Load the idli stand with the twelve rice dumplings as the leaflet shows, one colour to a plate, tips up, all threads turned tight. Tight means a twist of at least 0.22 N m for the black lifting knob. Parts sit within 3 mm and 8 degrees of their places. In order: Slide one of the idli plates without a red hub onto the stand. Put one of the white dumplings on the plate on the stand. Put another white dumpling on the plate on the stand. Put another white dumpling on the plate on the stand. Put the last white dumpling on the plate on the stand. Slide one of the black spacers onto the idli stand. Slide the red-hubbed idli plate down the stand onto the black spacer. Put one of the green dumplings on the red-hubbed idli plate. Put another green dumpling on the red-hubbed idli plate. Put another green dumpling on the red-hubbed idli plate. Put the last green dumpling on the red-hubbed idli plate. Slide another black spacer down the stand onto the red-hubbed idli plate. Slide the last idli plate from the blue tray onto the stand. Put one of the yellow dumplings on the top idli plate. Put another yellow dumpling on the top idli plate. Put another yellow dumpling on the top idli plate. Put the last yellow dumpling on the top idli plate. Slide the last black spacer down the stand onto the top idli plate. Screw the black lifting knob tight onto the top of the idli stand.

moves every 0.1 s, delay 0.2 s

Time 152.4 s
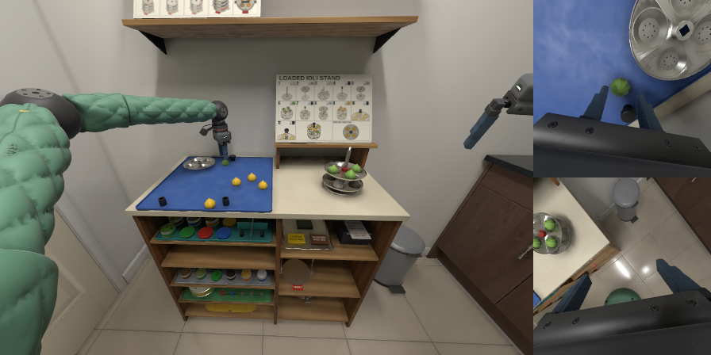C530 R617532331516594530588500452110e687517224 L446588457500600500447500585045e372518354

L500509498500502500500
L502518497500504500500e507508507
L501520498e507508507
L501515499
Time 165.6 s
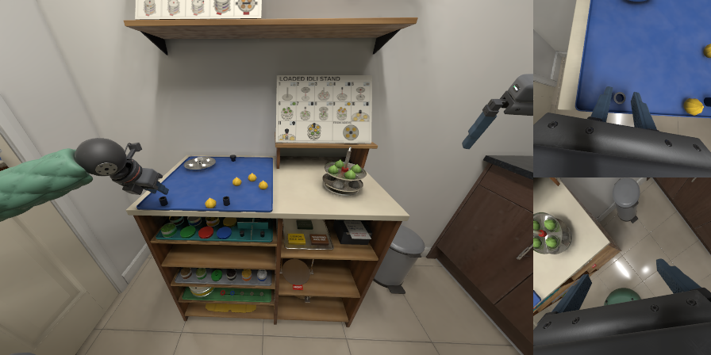C530 R617531332516594530588500452110e688517226 L409585378509582557599500484033e309572270

L500515499
L500508498
hold
hold
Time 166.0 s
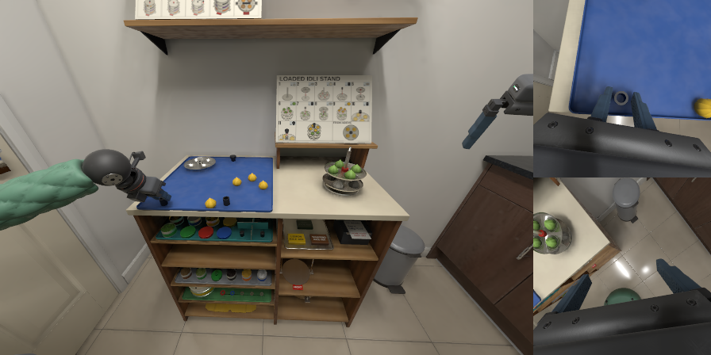C530 R617531332516594530588500452110e688517226 L409594378509582556599500484033e308573268

L501498499500500500467
hold
hold
hold
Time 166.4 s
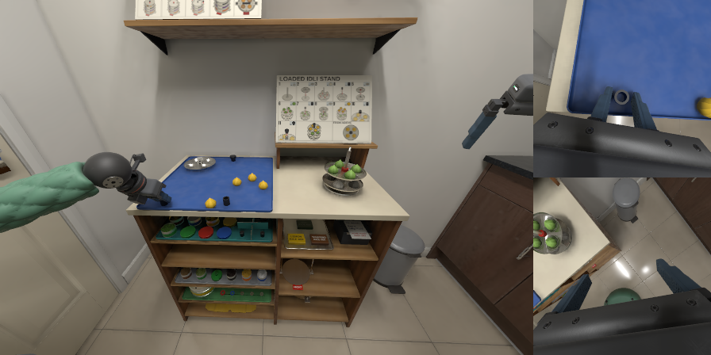C530 R617531332516594530588500452110e688517226 L409594378509582556599500484022e308573269

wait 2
L501484500e500498507
L504470500
L518465502
L534467505
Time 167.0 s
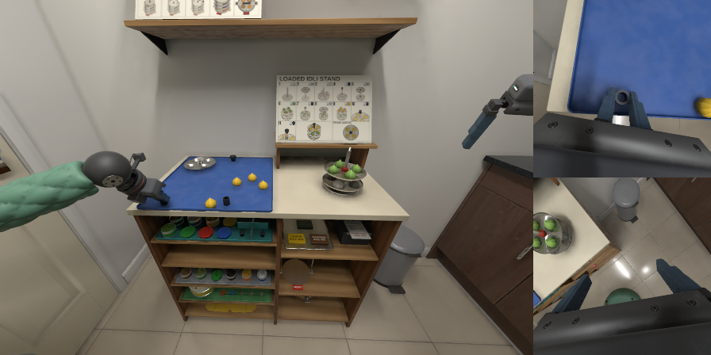C530 R617531332516594530588500452110e688517226 L410588378509582557599500484021e309572271

L547474507
L553483508
L554487508e523443554
L553487507e529442552
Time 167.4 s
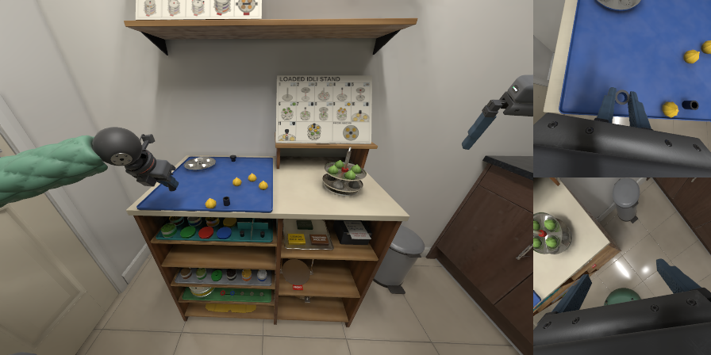C530 R617532332516594530588500452110e688517226 L425578381509582556599500484021e314551291

L552486507
L553487507
L553487508
L553487508e546454545
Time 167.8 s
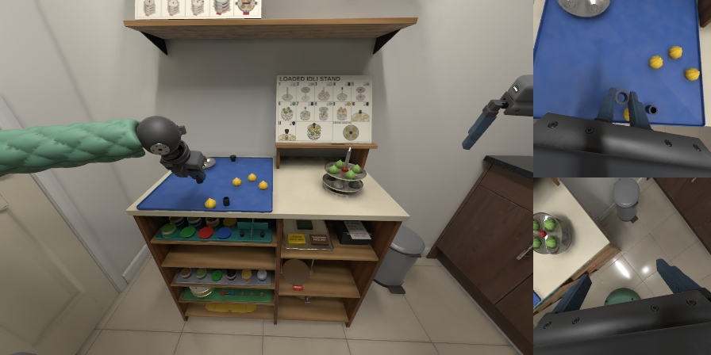C530 R617532332516594530588500452110e687517225 L448573384509582556599500484021e327528312

L553487508501499500500
L553486508
L553487508500500499500e553467537
L553487508500500499500
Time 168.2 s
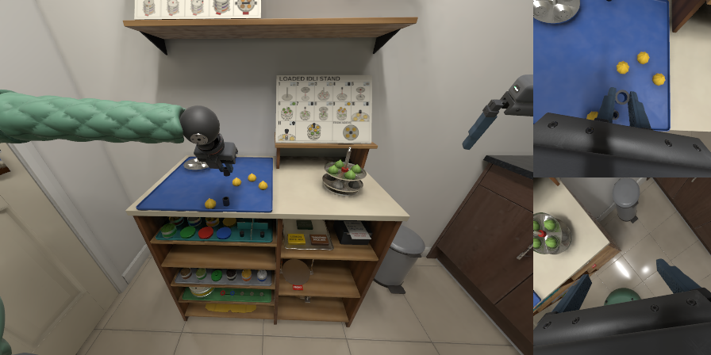C530 R617532332516594530588500452110e687517225 L471568388508582557599501486021e347510330

L551487508
L552487508e554478529
L552487508e555479526
L553487508e556482524
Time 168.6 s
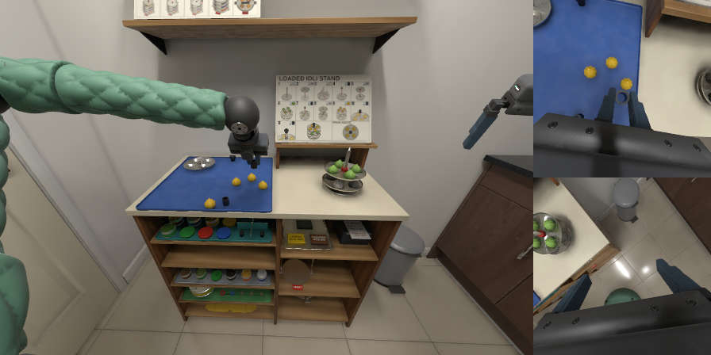C530 R617532332516594530588500452110e687517225 L494563392508582557599500486021e369497343

L551487509e555486522
L551487509e555488520
L550487508500499499500e554490517
L551487508e555492516
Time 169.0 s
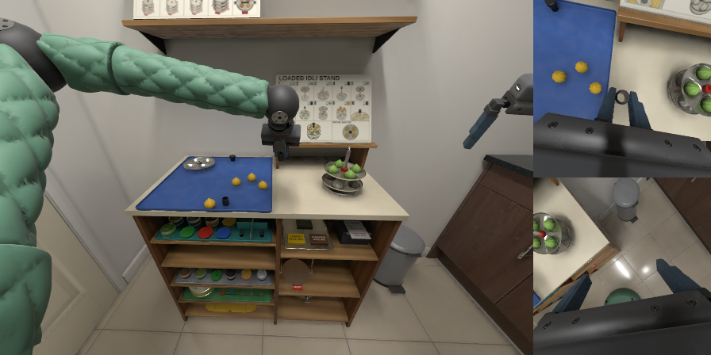C530 R617532332516594530588500452110e687517225 L518558396508582557599501486021e392489351

L552487508e556494514
L551487508e554496512
L551487508e556498510
L550487508e555499508
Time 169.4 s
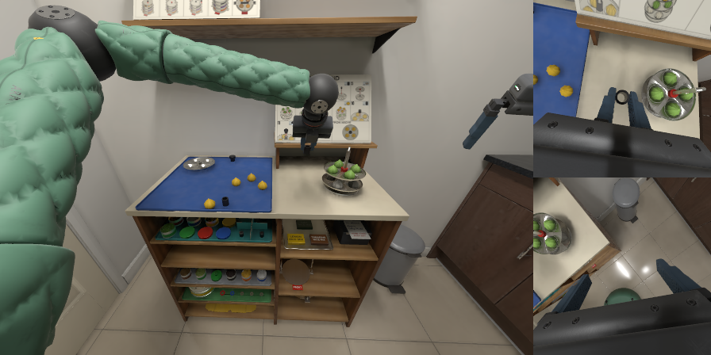C530 R617532332516594530588500452110e686517225 L541553400507582556599500487021e416485356

L550487508
L549488508501500500500
L541493507
L529497504e535505503
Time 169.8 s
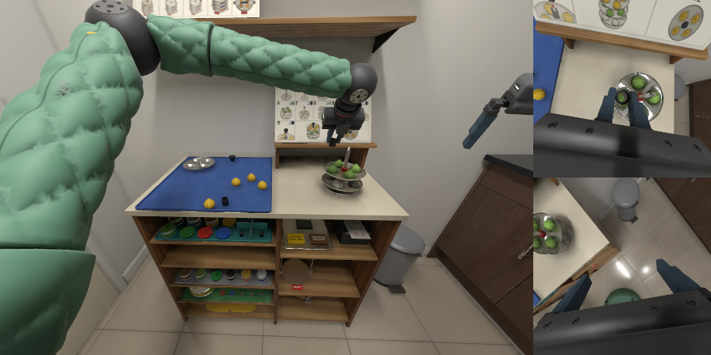C530 R616532332516594530588500452110e686517225 L563548404507582556599500487021e437484358

L514502502e521505503
L503505500e511507504
L498504499500500499500
hold
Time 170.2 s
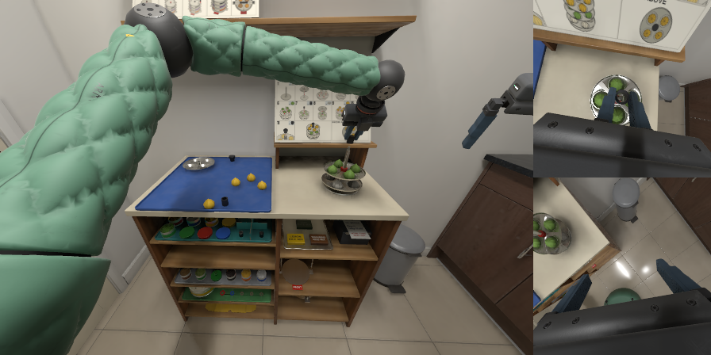C530 R616532332516594530588500452110e686517225 L574549405507582557599501487021e445485358

hold
hold
hold
hold
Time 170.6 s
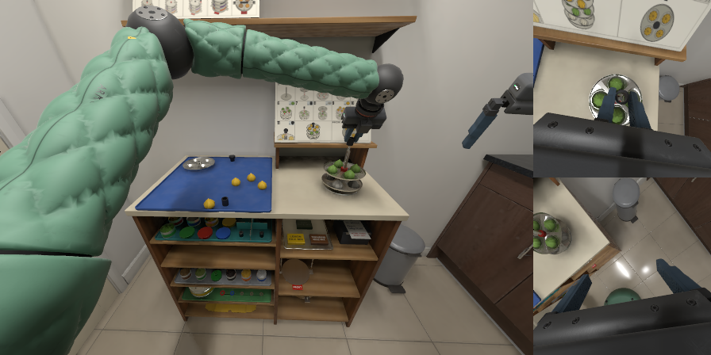C530 R616532332516594530588500452110e686517225 L574549405507582557599500487021e445485358

L497499500
hold
hold
hold
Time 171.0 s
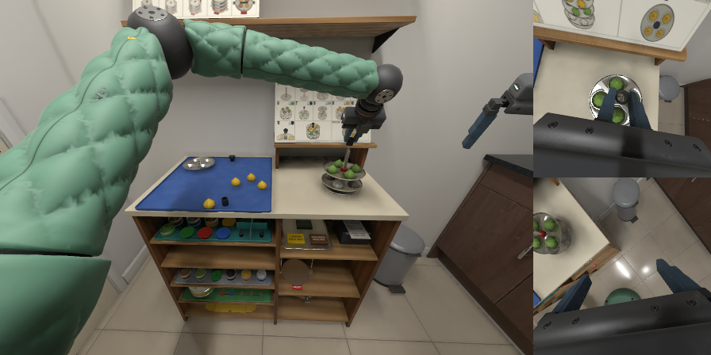C530 R616532332516594530588500452110e686517225 L574550405507582557599500487021e445485359

L499504499
L499510500
L499513500
L499514500
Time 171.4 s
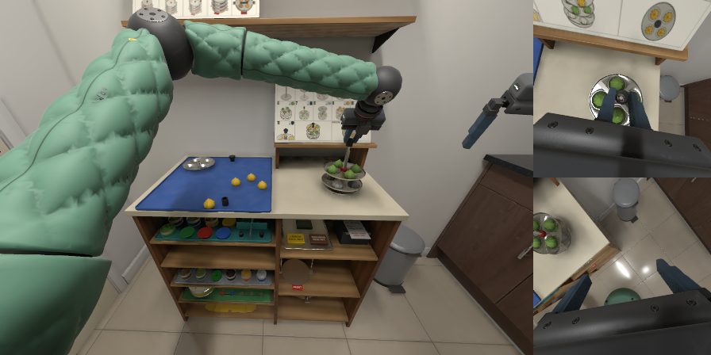C530 R616532332516594530588500452110e686517225 L574552406507582557599500487021e445486359

L499521499e509511506
L498529498
L498532499
L498530500
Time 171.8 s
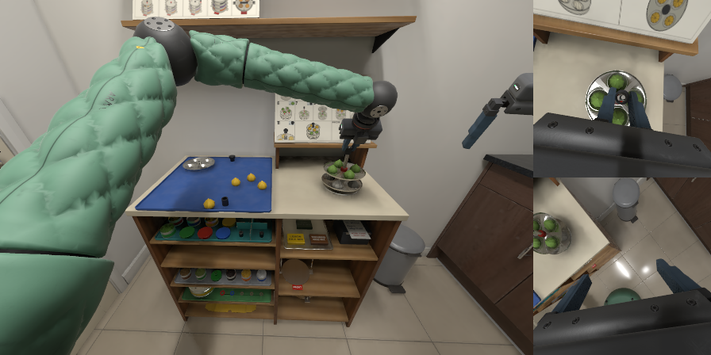C530 R616532332516594530588500452110e686517225 L574562406508582557599500487021e446490361

L498521499
L498512499e508508504
L498505500
hold
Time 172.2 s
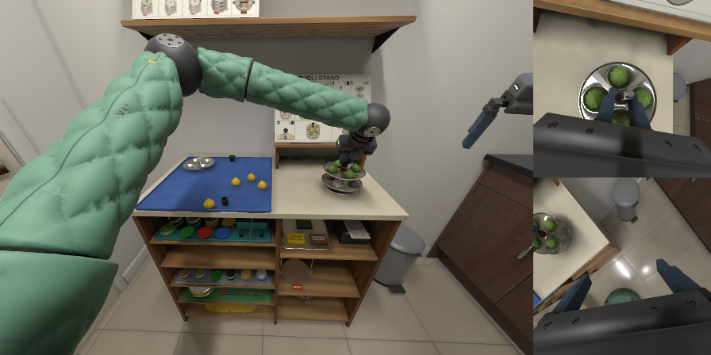C530 R616532332516594530588500452110e686517225 L574572405507582557599500487021e447494364

hold
hold
L498499500500500500510
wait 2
L499498499
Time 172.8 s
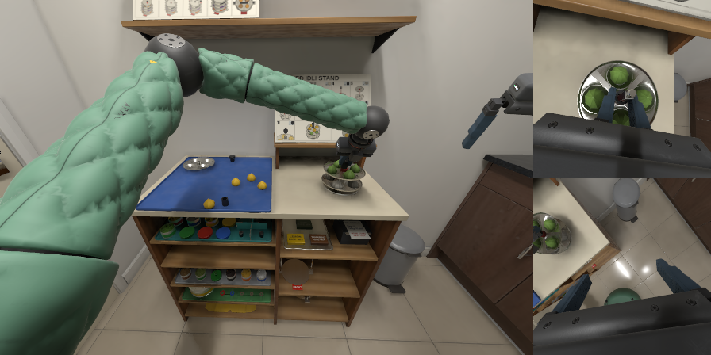C530 R616532332516594530588500452110e686517225 L574573406508582557599500487027e447494364

L499490499
L499477499
L499464499
L499453498e502486492
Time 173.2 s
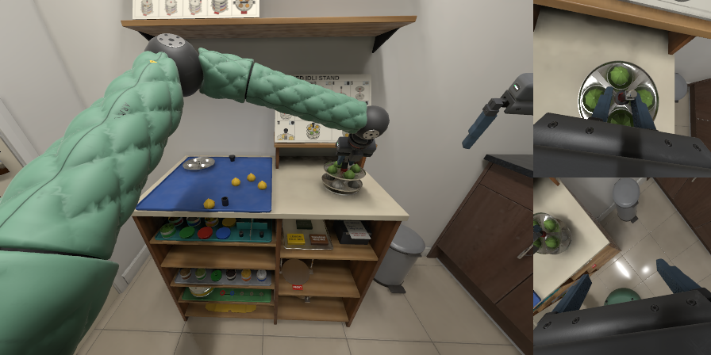C530 R616532331516594530588500452110e686517225 L574570406507582557599500487031e447493363

L496447499500499500500e500482489
L491446500e497484490
L480453502500497500500e488488492
L465464505500495500500e478491494
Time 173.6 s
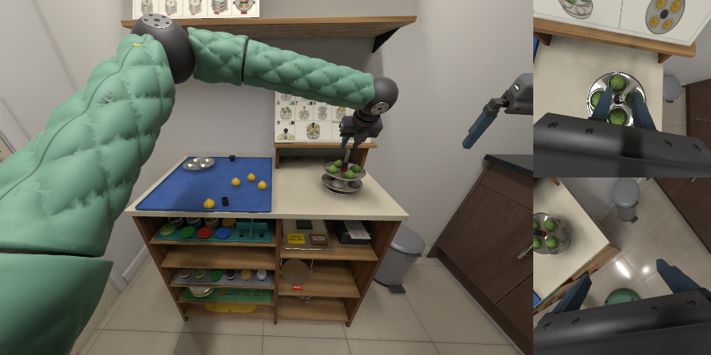C530 R616532331516594530588500452110e686517225 L573547406507582557599500488031e444484358

L454479507500494500504e470495496
L449495507500493500500e467501499
L447506507500492500500e467505501
L446512507500492500500e466507501
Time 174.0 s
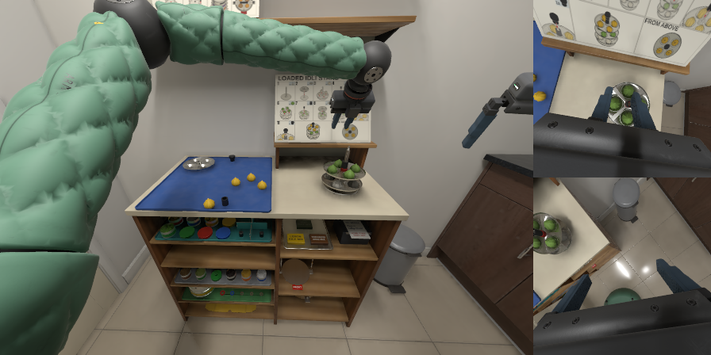C530 R616531332516594530588500452110e686516225 L558538408503582557600500495031e429480355

L448513506500493500500e467509500
L448513506500493500500e467510499
L448513507500492500500e468511499
L447513507500492501500e468511498
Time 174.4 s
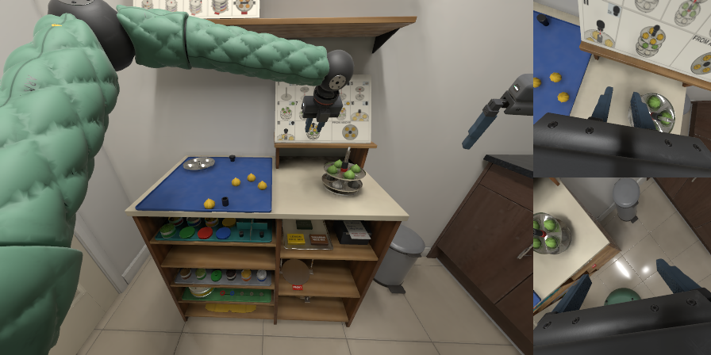C530 R616532332516594530588500452110e686517225 L535543411497582558600499506035e412482353

L447513508499492501500e468512497
L448512509500492500500e468513496
L448513510500492500500e468514496
L449513510500493500500e470514496
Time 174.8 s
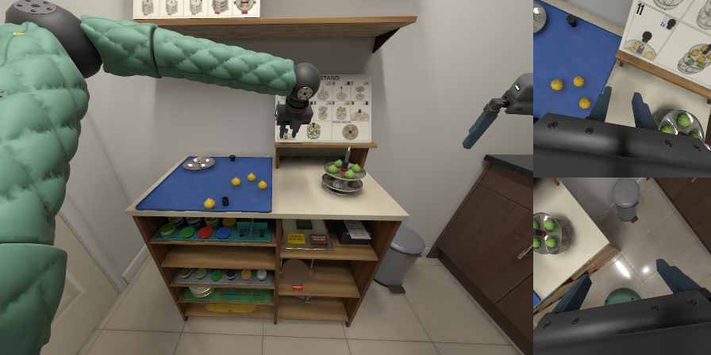C530 R617532332516594530588500452110e686517225 L513549415490582557598500518035e395487350

L449513513500493500500e471515496
L448514514500492500500e472516495
L450514514500492500500e475516495
L450513516500492500500e476517495
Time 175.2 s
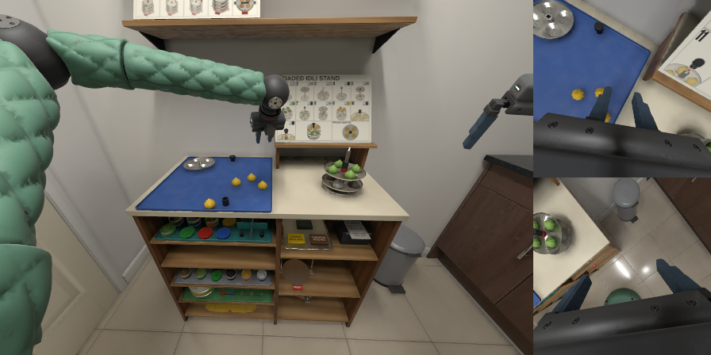C530 R617532332516594530588500452110e687517225 L491556421484582555596500529035e380493347

L450512517500493500500e477517495
L451513518500493501500e479517496
L452513519500492500500e482516497
L452514521500492500500e483516497
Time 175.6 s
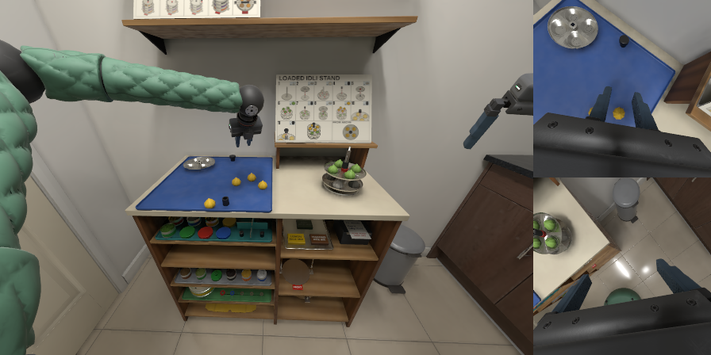C530 R617532332516594530588500452110e687517225 L470562428478582553592500539035e368499343

L453513522500493500500e485518498
L453513522500493500500e483529501
L452513523500492500500e484531502
L453513523500492500500e488522501
